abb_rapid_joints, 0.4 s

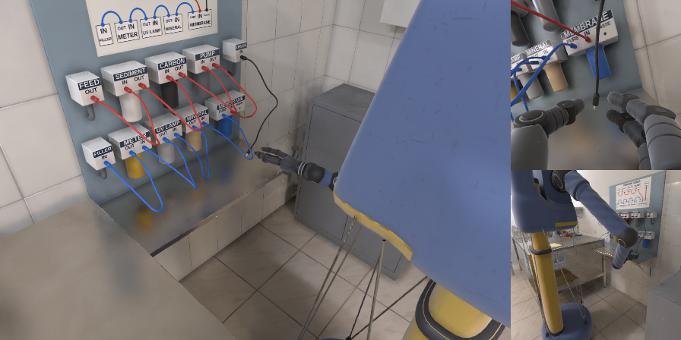R joints 26 45 -89 88 60 -4 164, 762 -247 837, 96 27 2, 26 -89 -37, 35, tips 0 -29 176, 15 28 178, -15 28 178. Torso joints 895. Base. Camera -125 678 1644, 58 -58 -57, -68 -73 4
MoveAbsJ [26.5,45.4,-88.6,88.2,59.7,-4.4,163.6], vmax, fine, tool0;
g_MoveTo 34.7;
Set_thumb [0.0,-29.1,176.5];
Set_index [15.2,28.1,178.0];
Set_middle [-15.2,28.1,178.2];
Set_torso [895.3];
Set_base [0.0,0.0,0.0];

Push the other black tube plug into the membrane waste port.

MoveAbsJ [25.9,44.2,-87.5,87.6,60.1,-6.1,164.6], vmax, fine, tool0;
g_MoveTo 34.3;
Set_base [0.1,0.1,0.0];
